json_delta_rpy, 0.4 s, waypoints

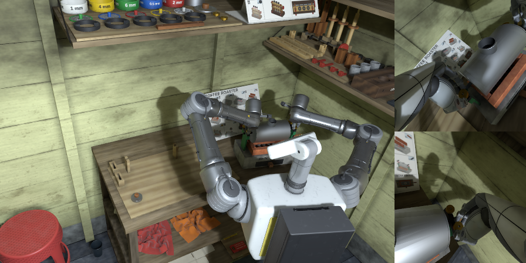R 718 -315 230, 1 1 -100, 73 -69 0, 18, tips 15 31 134, 26 64 135, 6 67 135, -11 45 62. L 684 -35 230, 0 1 -100, -98 20 0, 18, tips 16 -32 134, 25 -68 136, 6 -65 135, -11 -45 62. Base. Camera -679 480 1202, 81 -14 -58, -12 -99 7

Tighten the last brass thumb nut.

{"right": {"position": {"x": -0.7, "y": -0.1, "z": 0.7}, "rotation": {"roll": -0.7, "pitch": 0.2, "yaw": -10.0}, "grip": 0.03, "thumb": {"thumb_x": 0.9, "thumb_y": 13.7, "thumb_z": -3.8}, "index": {"index_x": -1.4, "index_y": -6.7, "index_z": -2.2}, "middle": {"middle_x": -0.4, "middle_y": -7.9, "middle_z": -2.9}, "ring": {"ring_x": 0.0, "ring_y": 0.5, "ring_z": -1.2}}, "left": {"position": {"x": -0.5, "y": -0.2, "z": 1.1}, "rotation": {"roll": -0.9, "pitch": -0.5, "yaw": -10.0}, "grip": 0.03, "thumb": {"thumb_x": -1.0, "thumb_y": -9.9, "thumb_z": -2.0}, "index": {"index_x": -0.7, "index_y": 8.3, "index_z": -2.1}, "middle": {"middle_x": 0.3, "middle_y": 4.2, "middle_z": -0.8}, "ring": {"ring_x": 0.0, "ring_y": -0.5, "ring_z": -1.1}}, "base": {"forward": -0.1, "left": 0.0, "turn_left": 0.0}}
